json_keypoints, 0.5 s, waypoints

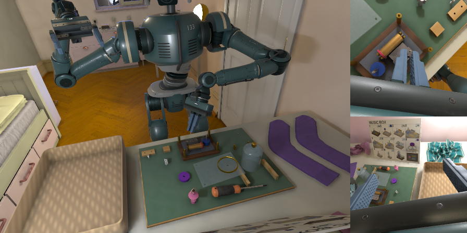R 324 -350 465, 86 28 -43, 32 -95 1, 110. L 371 -21 103, 29 -42 -86, -82 -57 0, 7. Base. Camera 993 -201 590, -82 15 -55, 23 97 -7
{"right": {"points": [220.8, -383.2, 517.2, 303.0, -288.0, 464.4, 344.2, -411.2, 466.0]}, "left": {"points": [336.2, 29.5, 205.5, 359.9, -29.0, 102.5, 382.2, -13.6, 102.5]}, "base": [0.0, 0.0, 0.000]}

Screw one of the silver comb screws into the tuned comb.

{"right": {"points": [220.9, -383.3, 517.2, 303.1, -288.1, 464.3, 344.2, -411.4, 466.0]}, "left": {"points": [342.4, 43.4, 176.7, 362.3, -15.5, 73.3, 383.4, -3.2, 73.2]}}
